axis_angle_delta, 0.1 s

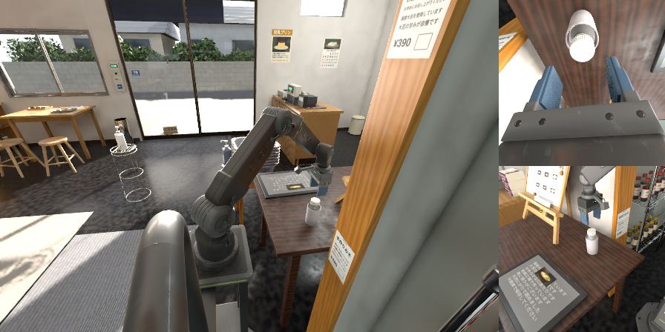R 450 271 201, 0 0 -100, 0 100 0, 62. Camera 34 -410 714, 13 87 -48, 99 -15 0

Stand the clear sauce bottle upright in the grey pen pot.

position: 0.0 0.0 2.0; rotation: -0.08 0.99 -0.14 0.1
